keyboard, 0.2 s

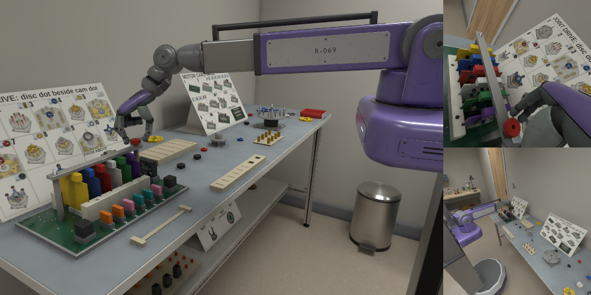R -231 249 814, 6 100 2, -98 7 -17, 34, tips 15 22 122, 24 72 123, 6 72 123, -9 32 78, -18 32 70. Base. Camera 394, 1 32 95, 100 -2 0

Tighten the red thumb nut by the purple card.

> q23
